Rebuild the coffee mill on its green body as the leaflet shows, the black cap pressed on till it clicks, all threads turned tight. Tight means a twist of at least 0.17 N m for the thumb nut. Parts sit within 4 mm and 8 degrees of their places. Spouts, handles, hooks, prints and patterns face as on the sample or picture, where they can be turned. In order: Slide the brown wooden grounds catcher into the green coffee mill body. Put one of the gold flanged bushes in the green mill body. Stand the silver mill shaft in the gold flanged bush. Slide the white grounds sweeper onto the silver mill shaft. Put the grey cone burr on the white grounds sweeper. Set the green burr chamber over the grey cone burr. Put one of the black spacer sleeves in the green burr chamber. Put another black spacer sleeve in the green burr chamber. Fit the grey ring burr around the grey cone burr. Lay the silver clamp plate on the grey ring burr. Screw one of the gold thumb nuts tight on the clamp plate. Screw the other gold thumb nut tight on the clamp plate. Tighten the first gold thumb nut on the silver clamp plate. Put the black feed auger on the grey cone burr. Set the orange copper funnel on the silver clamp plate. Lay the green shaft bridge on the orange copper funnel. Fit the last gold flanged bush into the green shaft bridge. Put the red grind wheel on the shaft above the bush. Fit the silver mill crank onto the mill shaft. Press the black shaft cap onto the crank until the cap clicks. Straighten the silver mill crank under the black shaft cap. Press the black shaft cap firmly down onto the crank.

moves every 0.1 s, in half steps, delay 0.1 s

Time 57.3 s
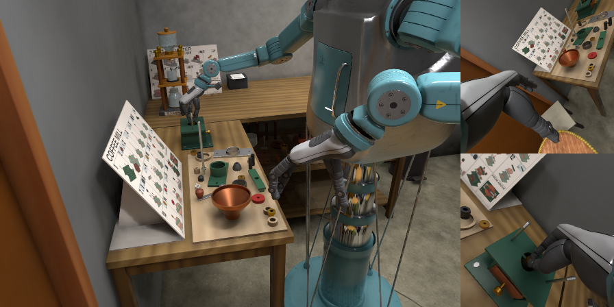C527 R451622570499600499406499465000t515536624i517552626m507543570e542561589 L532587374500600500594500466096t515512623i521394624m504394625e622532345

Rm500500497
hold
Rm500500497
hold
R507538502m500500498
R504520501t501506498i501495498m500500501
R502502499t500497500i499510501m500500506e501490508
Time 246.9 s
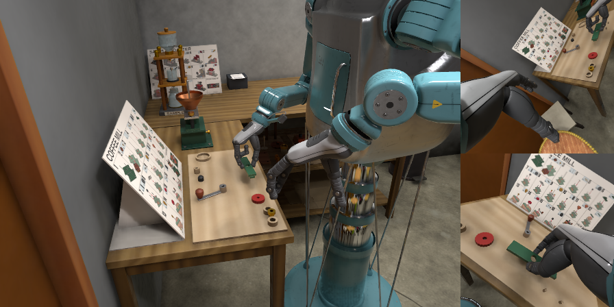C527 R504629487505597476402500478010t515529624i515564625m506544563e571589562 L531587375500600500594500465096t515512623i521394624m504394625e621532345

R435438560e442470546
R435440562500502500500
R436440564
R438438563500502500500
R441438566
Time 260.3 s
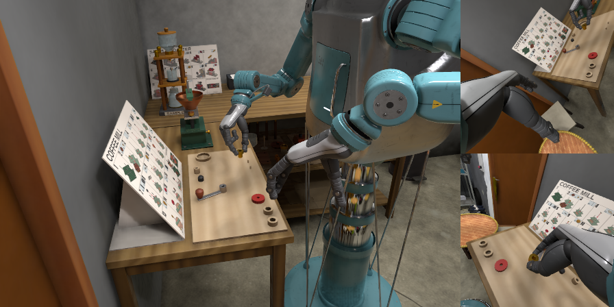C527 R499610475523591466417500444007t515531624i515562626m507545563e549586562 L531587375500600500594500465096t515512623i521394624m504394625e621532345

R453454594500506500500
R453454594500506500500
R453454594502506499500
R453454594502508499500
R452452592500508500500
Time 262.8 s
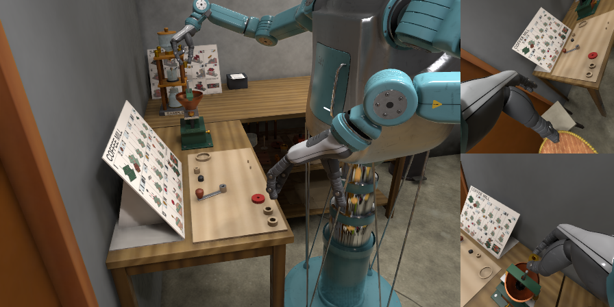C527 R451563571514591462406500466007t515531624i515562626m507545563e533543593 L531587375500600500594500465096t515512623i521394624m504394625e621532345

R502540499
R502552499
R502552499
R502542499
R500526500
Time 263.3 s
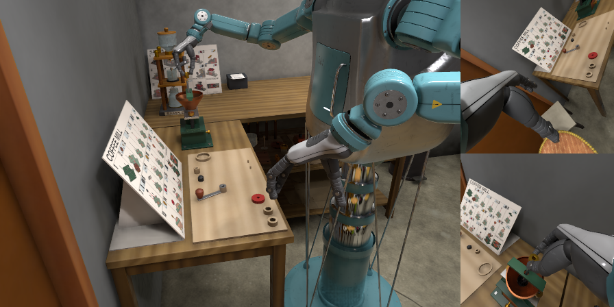C527 R451574571514591462406500466007t515531624i515562626m507545563e536547593 L531587375500600500594500465096t515512623i521394624m504394625e621532345

hold
R500502500
hold
hold
R500524500
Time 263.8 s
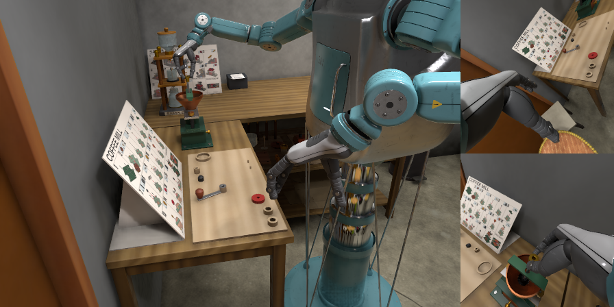C527 R451577571514591462406500466007t515531624i515562626m507545563e536548593 L531587375500600500594500465096t515512623i521394624m504394625e621532345

R502548499
R502558499
R502550499
R499530498
R499512498
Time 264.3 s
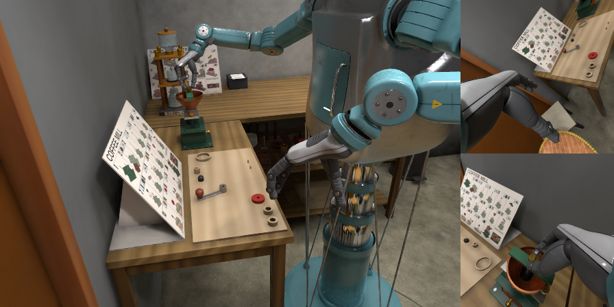C527 R452588570514591462406500466007t515531624i515562626m507545563e537552591 L531587375500600500594500465096t515512623i521394624m504394625e621532345

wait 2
R500500500t501507499i501493498
Rt500502499i500498499
Rt500499500i500501500
R500500500t500499500i500501500
Rt500498500i500502500
Rt500498500i500502500
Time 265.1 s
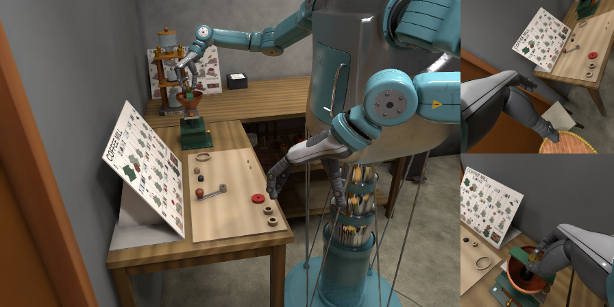C527 R452588570514591462406500466010t515529625i515564626m507545563e537553591 L531587375500600500594500465096t515512623i521394624m504394625e621532345

Rt500495500i500506500m500500502
R500496500t500497500i500504500m500499505
R500484500m500499504
R498472501m500500506
R498478501m500500506
hold
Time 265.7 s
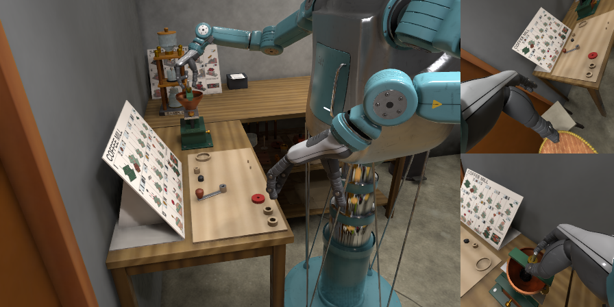C527 R451585570514591462406500466015t515526624i515568626m507544568e537552592 L531587375500600500594500465096t515512623i521394624m504394625e621532345

R500500500
Rm499500502
hold
R499500498508500504500t500505500i500494500
R501498497522500507500m500500501
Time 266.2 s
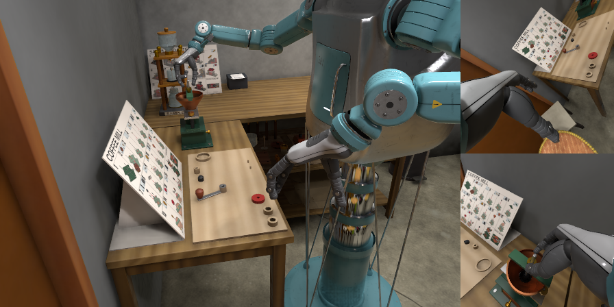C527 R451584570513592462406500466015t515526624i515569626m506543574e537551592 L531587375500600500594500465096t515512623i521394624m504394625e621532345

R502498495532500512500t500505500i500494500
R502498493535500513500t500505500i500495500
R502500495535500513500t500504500i500496500
R502500495536500512500t500504499i501495499m500500499
R502502495527500509500t500501500i500499500m500501500
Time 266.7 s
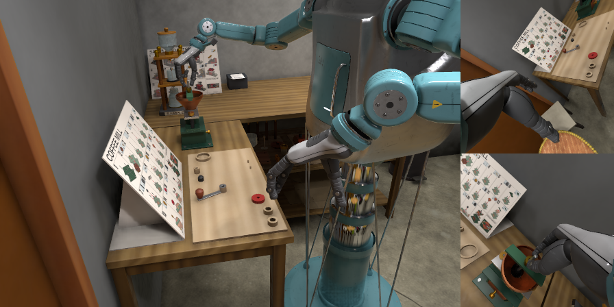C527 R451584570503600491406500466004t515533624i516560626m506543574e541549595 L531587375500600500594500465096t515512623i521394624m504394625e621532345

R501508497512500504500t500501500m500501500
R500514500m500500501
R500516500
R500516500
R500520500
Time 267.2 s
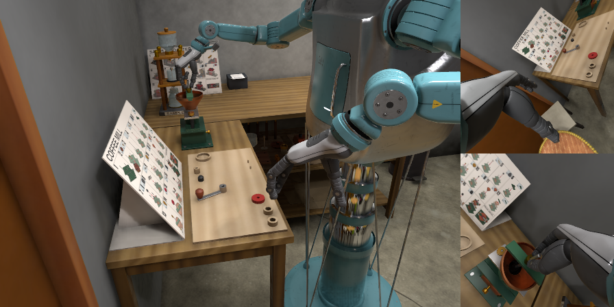C527 R451586570500600500406500466002t515534624i516560626m506544575e543548596 L531587375500600500594500465096t515512623i521394624m504394625e621532345

R500522500
R502526499i500499499
R503528501
R501528502
R501528502
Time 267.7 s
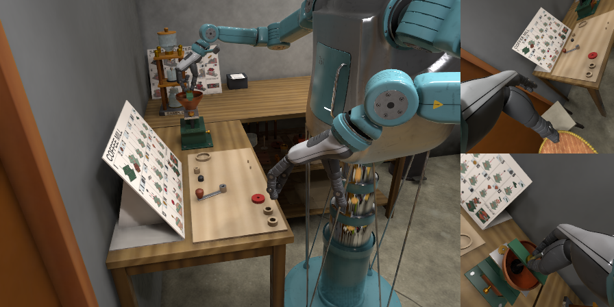C527 R452589570500600500406500466003t515534624i515560625m506544575e543549596 L531587374500600500594500465096t515512623i521394624m504394625e621532345

R503532501
R501534502t501506499i501495499m500500498
R501522502t501510497i501492498m500500497
Ri501493498
Rm500500497
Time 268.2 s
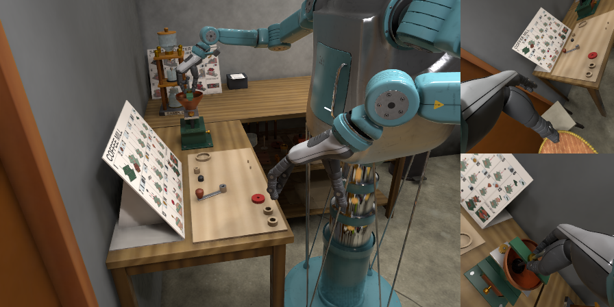C527 R451591570499600500406499466007t515530625i515561625m506544572e543550595 L531587374500600500594500465096t515512623i521394624m504394625e621532345

Rm500500497
R503518501t501508498i501496499m500500498
R502500499t500503500i500499500m500500501
R500482500t500499500i500501500
R497470499t500498500
R500466500t500498500i500501500
R502480499t500497500i499504500m500500501
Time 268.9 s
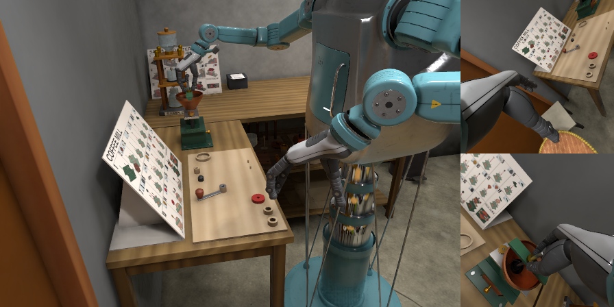C527 R451588570500600500406500466009t515529625i516562625m506544572e543549596 L530587375500600500594500465096t515512623i521394624m504394625e621532345

hold
R498500501i500503500m500500502
Rt501500500
Ri500501500
Rt500507500i500495500
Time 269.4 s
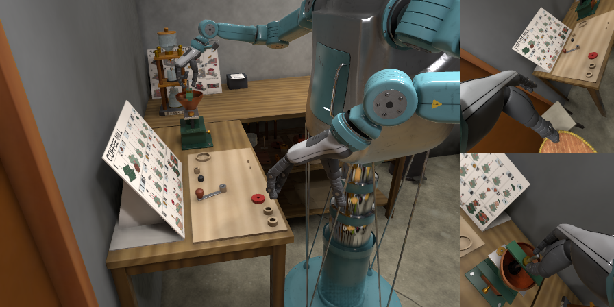C527 R451585570500600500406500466013t515527625i515566625m506544574e542548596 L531587375500600500594500465096t515512623i521394624m504394625e621532345

R497504499i500495500
R497506499t500507500i500495500
Rt500505499i500495500
R500504500t501505499i501496499m500499500
R500508500t501509497i502492497m500499497
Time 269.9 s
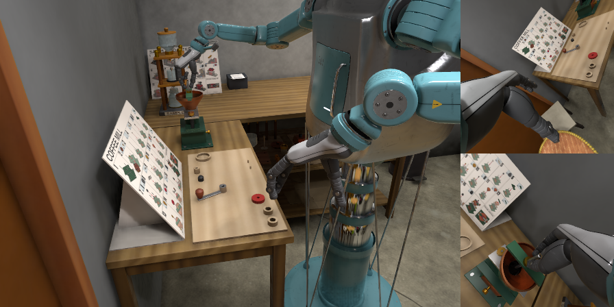C527 R451586570500600500406500466002t515535625i516560626m506544574e542548596 L531587375500600500594500465096t515512623i521394624m504394625e621532345

R500512500t501511497i502490497
R500514500m500500497
R500516500m500500497
R501518502m500500497
R501520502t501507498i500494498m500500497
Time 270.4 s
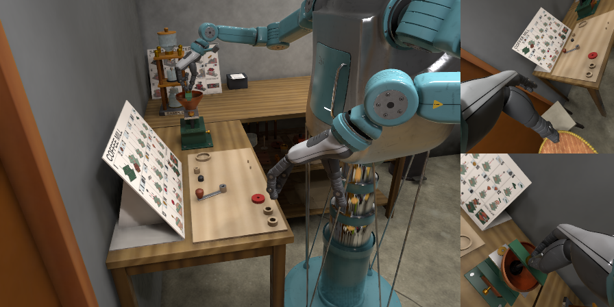C527 R451588570500600499406500466000t515538624i517555625m506544570e542549596 L531587374500600500594500465096t515512623i521394624m504394625e621532345

R501522504t501506498i500496498m500500497
R503526503t500505499i500497499m500500497
R503530503t500502499i500500499m500500497
R503534503t500505498i500498499m500501498
R504538505
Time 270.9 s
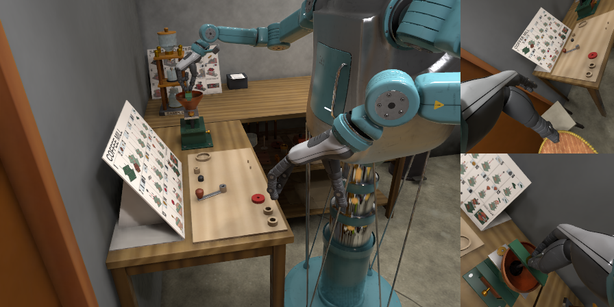C527 R451589570499600499406498466000t516538624i516557624m506544565e543549595 L531587374500600500594500465096t515512623i521394624m504394625e621532345

R503538503t500505499i501495499m500500501
Rt500506499i501494499m500500501
Rt500508498i501493498m500500499
Ri501492498
hold
Ri501493498m500500499
R503530503t500499500i500501500m500500502
R503520503t499483501i499517501m500499505
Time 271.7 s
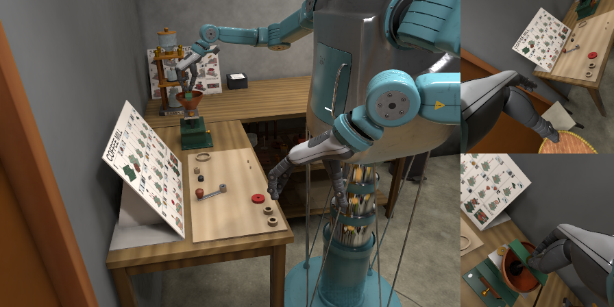C527 R451589570498600499406498466000t516538624i516556625m507545564e543550595 L531587374500600500594500465096t515512623i521394624m504394625e621532345

R501510502t500472501i499527501m500499509
R501498502t499469501i499530501m500499505
R500480500t500477500i500517500m500500503
R502470495t500492500i500506500m500500504
R506480476500496500500t500499500
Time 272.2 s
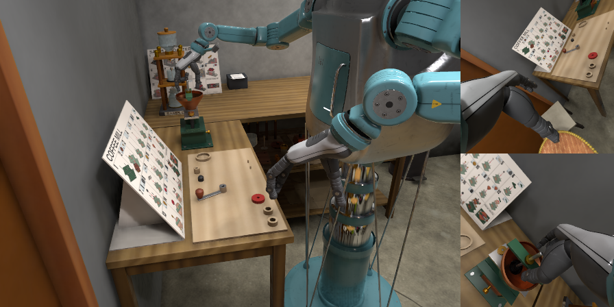C527 R451587570500600500406500466042t515507624i515586626m507544571e542549596 L531587375500600500594500465096t515512623i521394624m504394625e621532345

R511494454499490498500i500499500m500500503
R518514427497484499500
R525528410495480498500
R528538402495478498500
R528540402495478498500
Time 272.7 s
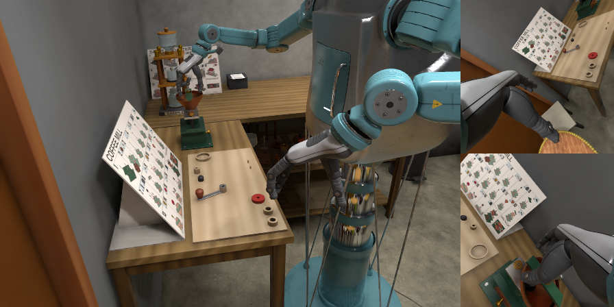C527 R456589553502600498411501454041t515508625i515585626m507543575e541551594 L531587375500600500594500465096t515512623i521394624m504394625e621532345

R528542402497478497500
R528542402497478497500
R528542402495478498500
R529542404495480498500
R534542407495480498500
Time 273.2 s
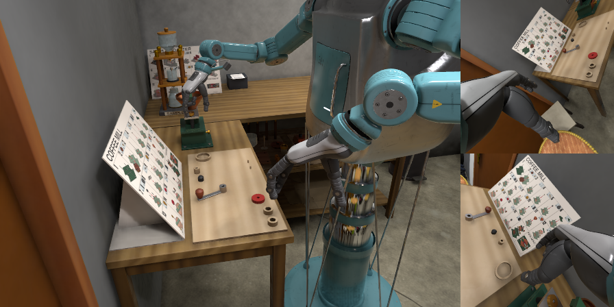C527 R463600527505600495422501438041t515508625i515585626m507543575e538561586 L531587375500600500594500465096t515512623i521394624m504394625e621532345

R537542408495478498500
R541542408497478497500
R544542410497478497500
R546542411496478495500
R550542414496478495500
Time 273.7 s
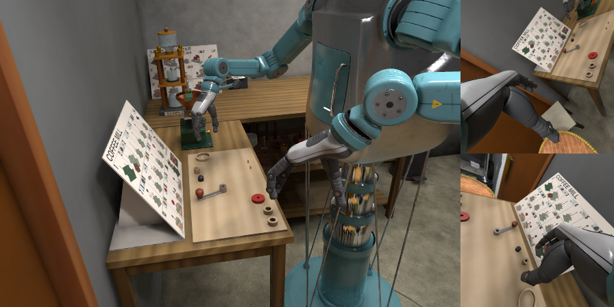C527 R474611503509599493436501423041t515508625i515585626m507543575e536571575 L531587375500600500594500465096t515512623i521394624m504394625e621532345

R555542416497480497500
R557542417497480497500
R560540419498478494500
R561542421498478494500
R561542421497480497500
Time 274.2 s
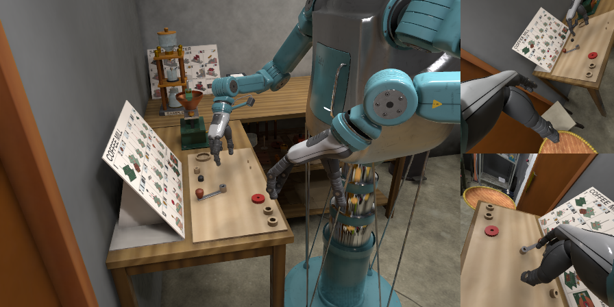C527 R489623480515599493452501412041t515508625i515585626m507543575e536580563 L531587375500600500594500465096t515512623i521394624m504394625e621532345

R561542421497480497500
R561542421497480497500
R559540423499480496500
R551536435499482496500
R537530450497486497500
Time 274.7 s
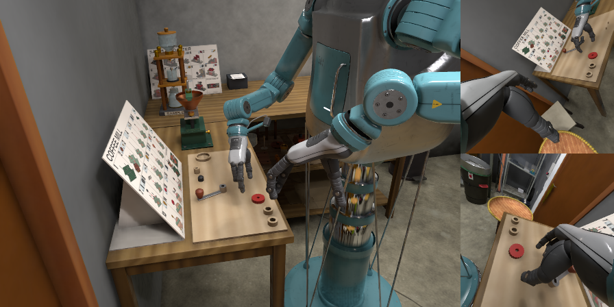C527 R505634460519598495469501405041t515508625i515585626m507543575e538586549 L531587375500600500594500465096t515512623i521394624m504394625e621532345

R520518474
R507506491
R502500499500500500500
R500500500
hold
R504504499t500504500i500496500
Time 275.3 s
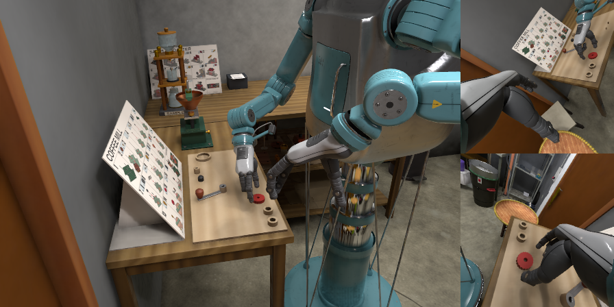C527 R509637454520598494474500404041t515508625i515585626m507543575e538587544 L531587375500600500594500465096t515512623i521394624m504394625e621532345

R512512498
R516518498i500496500
R513520500t500504500i500496500
R506516500i500495500
R502510499t500503500i500495500
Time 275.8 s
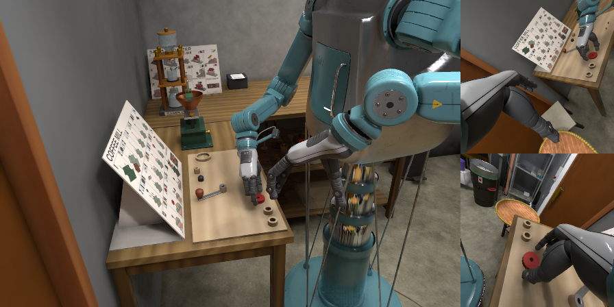C527 R512640454520598494474500404034t515513625i515580626m507543575e540588543 L531587375500600500594500465096t515512623i521394624m504394625e621532345

Rt500504500i500495500
Rt500504500i500494500
Rt500504500i500494500
Rt500504500i500494500
Rt500504500i500494500
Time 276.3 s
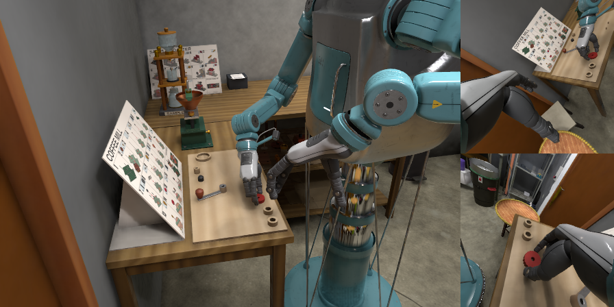C527 R512641454520598494474500404025t515518625i515571626m507543575e541589543 L531587375500600500594500465096t515512623i521394624m504394625e621532345

Rt500505500i500494500
Rt500503499i500496499m500500499
Rt500507499i501493498m500500497
R500500500t500511498i501489497
R499496503m500500497
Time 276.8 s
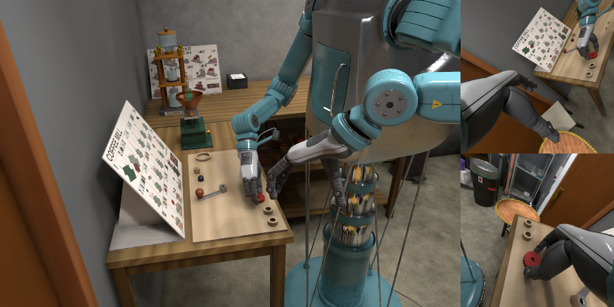C527 R512641454520598494474500404022t515519624i515568626m507544573e541589543 L531587375500600500594500465096t515512623i521394624m504394625e621532345

R493480515500502500500t501512498i501489498m500500497
R484462531500506500500m500500497
R470450553500512500500m500500497
R460446572500518500500
R457446581500520500500m500500497
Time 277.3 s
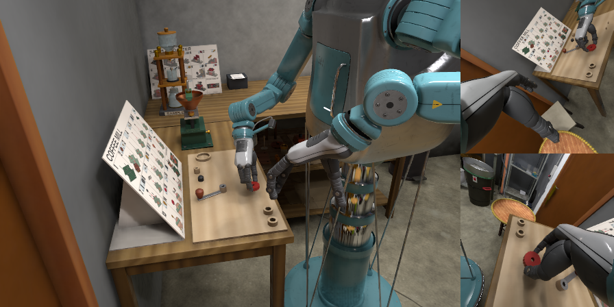C527 R507633462519598493468500405021t515520624i515568626m507544568e540587549 L531587375500600500594500465096t515512623i521394624m504394625e621532345

R456446584500520500500
R456448584502520499500t500512498i502489497m500500497
R456448584501520497500
R456448584499520498500m500500497
R454450585500520500500
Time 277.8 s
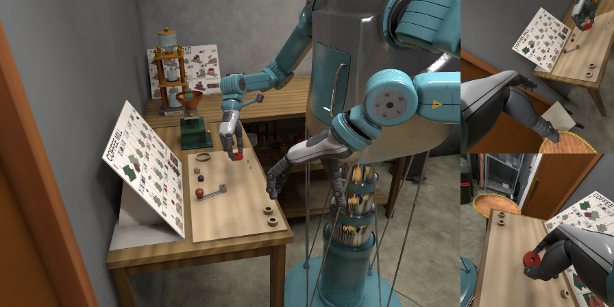C527 R496618485518598490450500413021t515520624i516568626m507544565e540579567 L531587375500600500594500465096t515512623i521394624m504394625e621532345

R456450584500518500500
R456448584500518500500i501489497m500501499
R456448584500520500500
R456450584500520500500
R454450585500520500500e507460538
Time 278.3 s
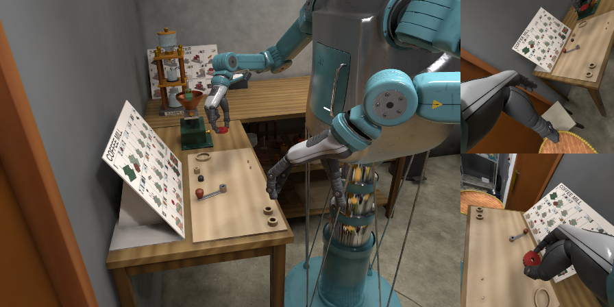C527 R484605507516598486436500423021t515520624i515568625m507545562e541568582 L531587375500600500594500465096t515512623i521394624m504394625e621532345

R454448585502520499500
R456448584502520499500
R455450582500520500500
R456450584500520500500
R456448584500520500500
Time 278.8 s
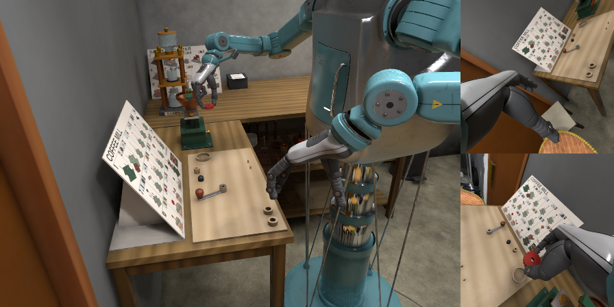C527 R472591529514598483423500437021t515520624i515568625m507545562e543556592 L531587375500600500594500465096t515512623i521394624m504394625e621532345

R456448584501520502500
R456448584501520502500
R454448585500520500500
R453450583500520500500
R455450582502520499500
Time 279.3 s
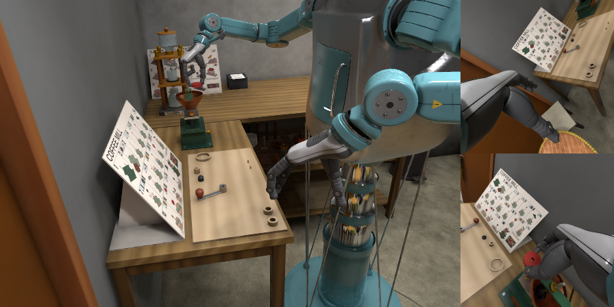C527 R460577552510598481412499452021t515520624i515568625m507545562e542547596 L531587375500600500594500465096t515512623i521394624m504394625e621532345

R459452581502520499500
R464460571500518500500
R471470555501512502500
R483484530503506501500
R495496510
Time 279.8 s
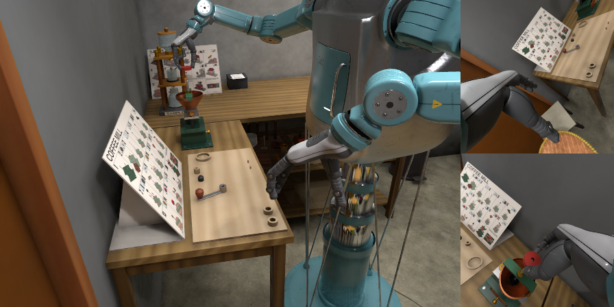C527 R451566570507598480406499465021t515520624i515568625m507545562e537542596 L531587375500600500594500465096t515512623i521394624m504394625e621532345

hold
R500500500
hold
R499514498
R501540496497500499500
R501556496
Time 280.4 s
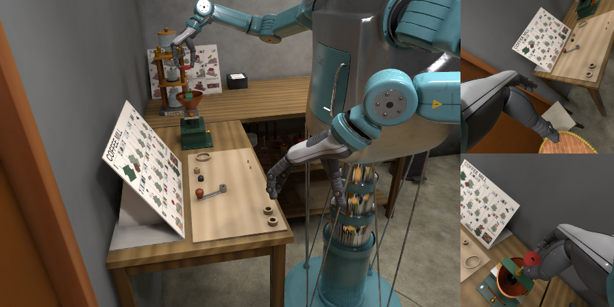C527 R450567570507598481406500465021t515520624i515568625m507545562e537542596 L531587375500600500594500465096t515512623i521394624m504394625e621532345

R499558498
R500542500
R502520499
hold
hold
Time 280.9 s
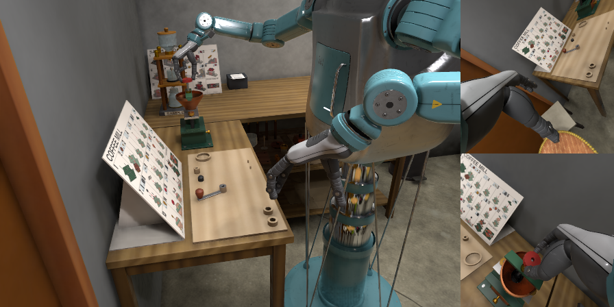C527 R450579570507598479406500465021t515520624i515568625m507545562e539546595 L531587375500600500594500465096t515512623i521394624m504394625e621532345

hold
R499518503
R499538503
R500546500
R500540500
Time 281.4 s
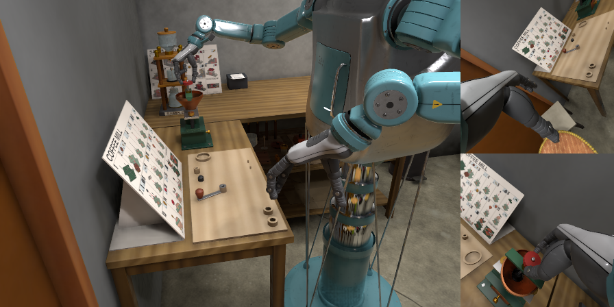C527 R450583570507598479406500465021t515520624i515568625m507545562e539548595 L531587375500600500594500465096t515512623i521394624m504394625e621532345

R501522502
R501508502
hold
hold
Rt500509498i501492498
R499498498t500503500i500497500
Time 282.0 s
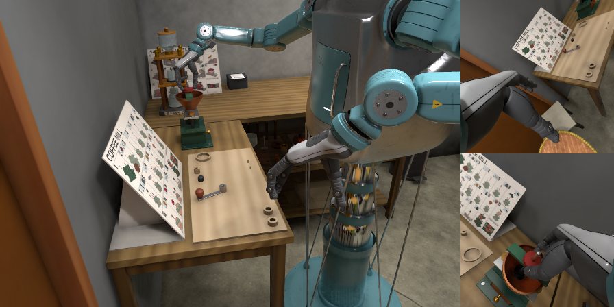C527 R450588570507598479406500465021t515520624i515568625m507545562e540550594 L531587375500600500594500465096t515512623i521394624m504394625e621532345

Rt500499500i500501500
R500498500t500499500i500501500
Rt500498500i500502500
Rt500498500i500502500
Rt500495500i500507500m500500502
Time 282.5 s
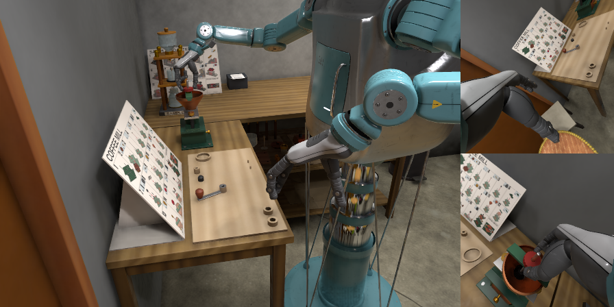C527 R450588570507598479406500465024t515518624i515570626m507545562e540550594 L531587375500600500594500465096t515512623i521394624m504394625e621532345

R500498500t500495500i500508500m500499506
R500492500t500498500m500499508
R500488500m500499507
R500490500t500501500m499500506
hold
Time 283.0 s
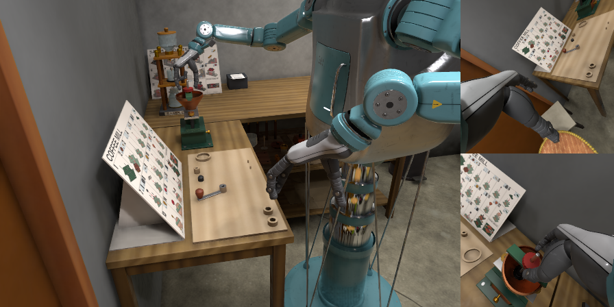C527 R450586570507598479406500465032t515514624i515578626m507543570e539549594 L531587375500600500594500465096t515512623i521394624m504394625e621532345

hold
Rm500500501
hold
Ri500502500m500500501
Rt500494501i502509501m500501512
Rt500485501i505518501m499510532
Rt500478499i506520499m499538547
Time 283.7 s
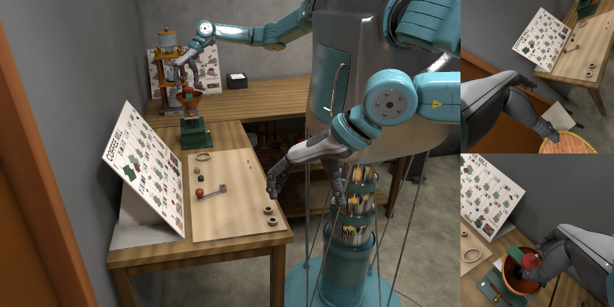C527 R450586570507598479406500465037t515511625i516584626m506543580e539549594 L531587375500600500594500465096t515512623i521394624m504394625e621532345

Rt500479497i506516498m501560538
Ri505511498m501546520
Rt500493499m501528503
Rm501512500
hold
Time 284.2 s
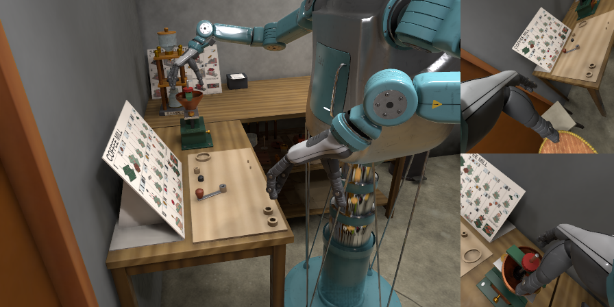C527 R450586570507598479406500465096t515488623i524605625m506600625e539549594 L531587375500600500594500465096t515512623i521394624m504394625e621532345

hold
Re503482509
Re506464517
Re504456518
Re504456516
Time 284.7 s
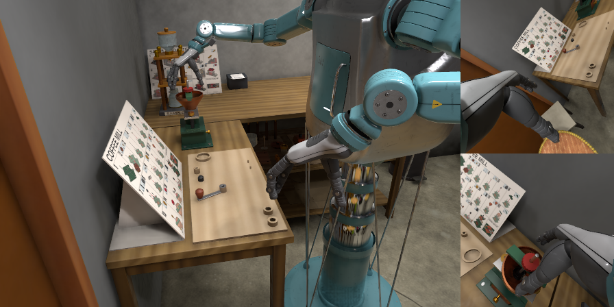C527 R450586570507598480406500465096t515488623i524604625m507606626e540545596 L531587375500600500594500465096t515512623i521394624m504394625e621532345

Re500460513
Re497464510
Re501466508
Re500472506
Re499476504
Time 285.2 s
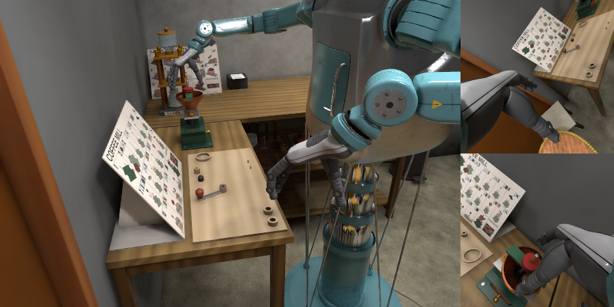C527 R450586570507598480406500465096t515488623i524604625m507606626e540535599 L531587375500600500594500465096t515512623i521394624m504394625e621532345

Re499478503
Re499476503
hold
Re501482502
hold
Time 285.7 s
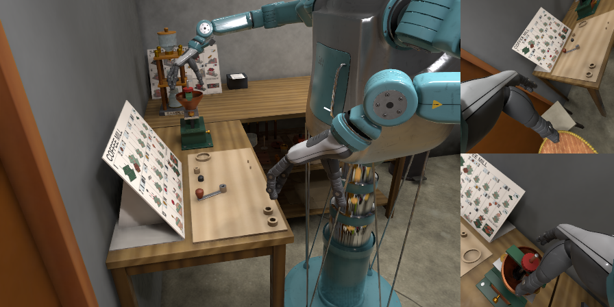C527 R450586570507598479406500465096t515488623i524604625m507606626e539529600 L531587375500600500594500465096t515512623i521394624m504394625e621532345

hold
hold
hold
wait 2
R509500478497500499500t500511502i500495501m500495500
R516502451497498499500t500516502i500490501m500490500
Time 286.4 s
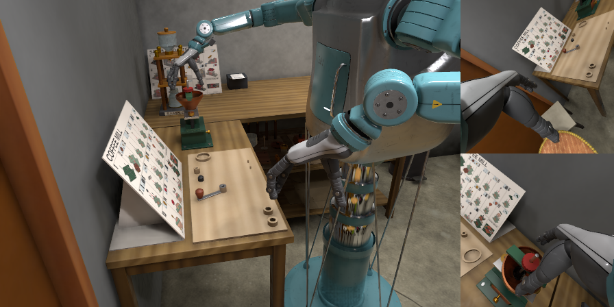C527 R451586570507598479406500466096t515488623i524604625m507606626e539528600 L531587375500600500594500465096t515512623i521394624m504394625e621532345

R525516427497496499500t500516501i500490500m500489500e505494502
R528530413495496498500t500512500m500489500
R530538406493496498500t500511500i500494499m500488500
R532544406495494498500t500512500i500490500m500488500
R534544405495494498500t500507500i500489500m500488500
